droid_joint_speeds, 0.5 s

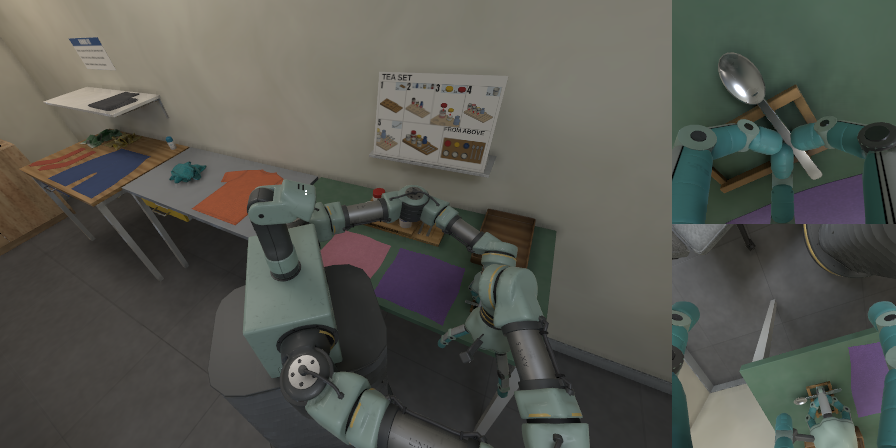R joints 97 43 -75 119 -124 132 120, 410 -192 196, 0 0 -100, 0 100 0, 142, tips 0 -82 147, 71 41 147, -71 41 147. L joints 88 8 -101 70 -116 95 -99, 568 14 11, 0 0 -100, -67 -75 0, 5, tips 0 15 132, 8 -6 131, -5 -5 132. Torso joints 271. Base. Camera 120 -455 892, 5 75 -66, 98 -18 -13

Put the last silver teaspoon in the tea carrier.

[0.00, 0.00, 0.00, 0.00, 0.00, 0.00, 0.00, 0.00, 0.000, 0.000, 0.000, 0.000, 0.000, 0.000, 0.000, 0.000, 0.000, 0.04, 0.01, 0.00, 0.02, 0.02, 0.03, -0.01, 1.00, 0.000, 0.000, 0.000, 0.000, 0.000, 0.000, 0.000, 0.000, 0.000, 0.000, 0.000, 0.000, 0.000]
